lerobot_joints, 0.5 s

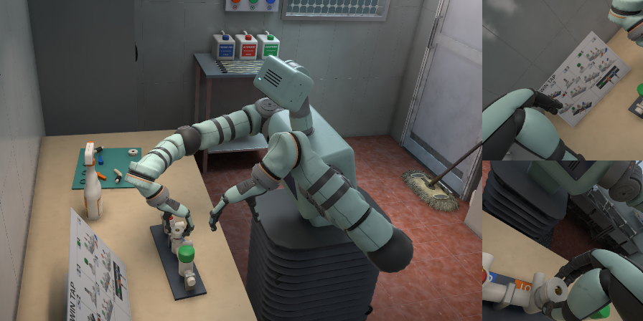R joints 101 11 -58 54 155 -125 -46, 485 102 106, 0 0 -100, -92 39 0, 30, tips 13 17 104, 20 60 105, 5 59 105. L joints -10 101 71 120 137 -113 76, 406 365 329, -1 0 -100, -100 0 1, 81, tips 13 10 103, 18 -89 104, 3 -90 105. Torso joints 127. Base. Camera 676 1163 973, -28 -82 -50, -96 27 8
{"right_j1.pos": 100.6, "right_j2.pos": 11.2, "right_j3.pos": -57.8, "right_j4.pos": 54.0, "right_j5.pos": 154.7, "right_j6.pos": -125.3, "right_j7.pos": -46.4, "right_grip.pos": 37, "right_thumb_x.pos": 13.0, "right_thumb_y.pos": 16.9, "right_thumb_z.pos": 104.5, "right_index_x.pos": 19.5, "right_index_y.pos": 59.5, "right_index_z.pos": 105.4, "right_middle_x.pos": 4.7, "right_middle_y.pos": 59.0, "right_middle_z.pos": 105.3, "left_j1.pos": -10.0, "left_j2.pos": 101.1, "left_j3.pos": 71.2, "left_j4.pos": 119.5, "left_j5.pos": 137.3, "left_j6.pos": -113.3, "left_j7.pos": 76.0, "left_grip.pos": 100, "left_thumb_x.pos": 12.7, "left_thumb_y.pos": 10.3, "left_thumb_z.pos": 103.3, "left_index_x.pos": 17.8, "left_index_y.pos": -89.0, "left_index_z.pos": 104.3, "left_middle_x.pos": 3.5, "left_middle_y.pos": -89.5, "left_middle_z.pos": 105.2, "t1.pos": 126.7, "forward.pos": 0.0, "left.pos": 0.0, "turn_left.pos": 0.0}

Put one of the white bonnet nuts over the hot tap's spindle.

{"right_j1.pos": 99.4, "right_j2.pos": 10.5, "right_j3.pos": -57.8, "right_j4.pos": 53.6, "right_j5.pos": 152.9, "right_j6.pos": -124.5, "right_j7.pos": -47.6, "right_grip.pos": 18, "right_thumb_x.pos": 13.0, "right_thumb_y.pos": 30.9, "right_thumb_z.pos": 101.5, "right_index_x.pos": 18.6, "right_index_y.pos": 51.2, "right_index_z.pos": 103.3, "right_middle_x.pos": 4.7, "right_middle_y.pos": 53.0, "right_middle_z.pos": 103.3, "left_j1.pos": -10.0, "left_j2.pos": 101.1, "left_j3.pos": 71.2, "left_j4.pos": 119.5, "left_j5.pos": 137.3, "left_j6.pos": -113.3, "left_j7.pos": 76.0, "left_grip.pos": 100, "left_thumb_x.pos": 12.7, "left_thumb_y.pos": 10.3, "left_thumb_z.pos": 103.3, "left_index_x.pos": 17.8, "left_index_y.pos": -89.0, "left_index_z.pos": 104.3, "left_middle_x.pos": 3.5, "left_middle_y.pos": -89.5, "left_middle_z.pos": 105.3, "t1.pos": 126.7, "forward.pos": 0.0, "left.pos": 0.0, "turn_left.pos": 0.0}
